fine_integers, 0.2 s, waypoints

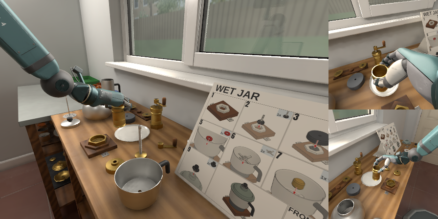R 556 87 926, 47 58 -67, 78 -63 0, 43, tips 15 16 124, 24 74 125, 7 75 125. Base. Camera 293 -480 1152, 62 70 -36, 75 -66 2
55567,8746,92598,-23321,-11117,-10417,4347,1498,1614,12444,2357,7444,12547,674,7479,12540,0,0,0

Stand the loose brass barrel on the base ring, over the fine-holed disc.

56080,6995,92948,-23596,-10747,-10540,2868,1788,3712,12039,2272,6366,12326,633,6579,12315,0,0,0
